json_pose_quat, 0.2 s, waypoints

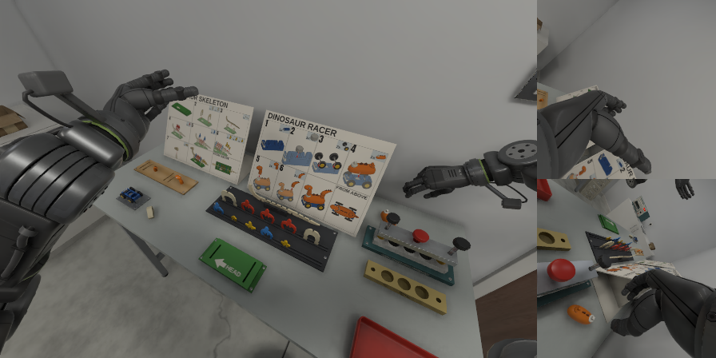R 442 -498 157, 34 1 -94, 29 95 12, 41, tips 12 13 104, 20 67 106, 5 66 105, -9 33 55, -18 32 50. L 493 61 468, 52 -85 11, -85 -52 2, 81, tips 13 10 103, 18 -89 104, 3 -89 105, -11 -90 102, -24 -88 86. Base. Camera 135 -17 577, 72 -14 -68, -18 -98 0
{"right": {"position": [0.442, -0.498, 0.157], "rotation": [0.169, 0.153, 0.973, 0.034], "gripper": 0.041, "thumb": [0.012, 0.013, 0.104], "index": [0.020, 0.067, 0.106], "middle": [0.005, 0.066, 0.105], "ring": [-0.009, 0.033, 0.055], "little": [-0.018, 0.032, 0.050]}, "left": {"position": [0.493, 0.061, 0.468], "rotation": [0.370, 0.586, -0.322, 0.645], "gripper": 0.081, "thumb": [0.013, 0.010, 0.103], "index": [0.018, -0.089, 0.104], "middle": [0.003, -0.089, 0.105], "ring": [-0.011, -0.090, 0.102], "little": [-0.024, -0.088, 0.086]}, "base": [0.000, 0.000, 0.000]}

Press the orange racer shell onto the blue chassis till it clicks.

{"right": {"position": [0.456, -0.496, 0.118], "rotation": [0.148, 0.115, 0.982, 0.011], "gripper": 0.042, "thumb": [0.012, 0.012, 0.104], "middle": [0.005, 0.067, 0.105], "ring": [-0.009, 0.033, 0.056], "little": [-0.018, 0.033, 0.050]}, "left": {"position": [0.493, 0.062, 0.468], "rotation": [0.370, 0.585, -0.321, 0.646]}}
